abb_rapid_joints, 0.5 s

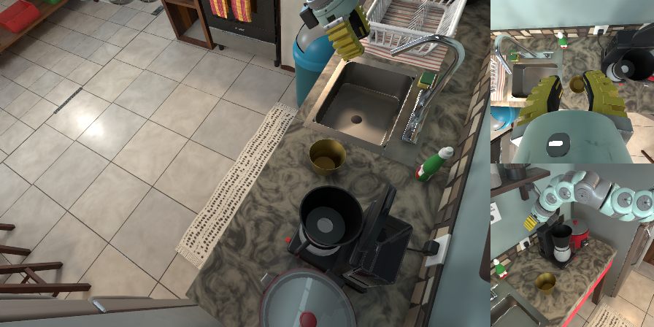R joints -2 12 -27 17 -53 -24 13, 719 228 1408, 61 8 -79, 15 -99 1, 34. Torso joints 1125. Camera 801 -221 1746, -35 34 -87, 85 51 -14
MoveAbsJ [-1.7,11.7,-26.7,16.7,-52.9,-24.1,12.5], vmax, fine, tool0;
g_MoveTo 33.7;
Set_torso [1124.8];

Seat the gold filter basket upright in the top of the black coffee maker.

MoveAbsJ [-1.2,11.6,-26.7,16.5,-53.0,-23.9,12.9], vmax, fine, tool0;
g_MoveTo 32.2;
Set_torso [1107.5];
